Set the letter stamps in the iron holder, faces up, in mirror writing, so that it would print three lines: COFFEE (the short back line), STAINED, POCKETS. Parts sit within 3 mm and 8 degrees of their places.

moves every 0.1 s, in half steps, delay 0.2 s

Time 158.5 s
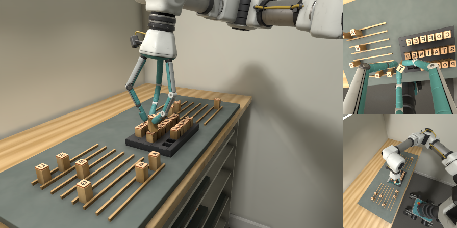C522 R489557391486599492584516551016t500487698i514506698m486506699e560497458

R548504522500424500500
R535506516500454500500
R522504508
hold
hold
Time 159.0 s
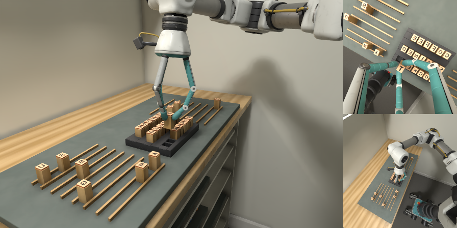C522 R498558395492599486548516586016t500487698i514506698m486506699e570500461

hold
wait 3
R500514498500498498500
R500528500498498498500
R500540500
R500542500
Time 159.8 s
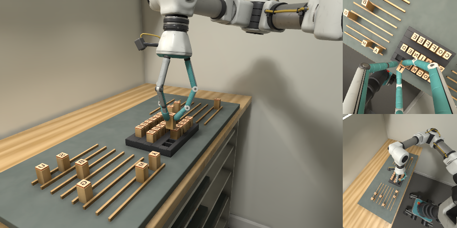C522 R498561395493599485547516587016t500487698i514506698m486505699e570501461

R502534498
R501526496
R501518496
R502516498
R500518498
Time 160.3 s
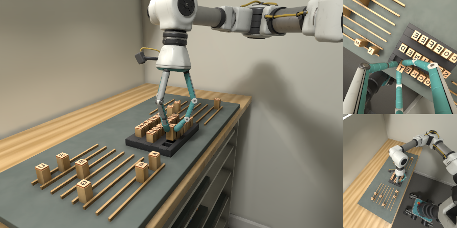C522 R498568395493599485547517587016t500487698i514506698m485506699e571504462

R500518498
R500514498
hold
hold
hold
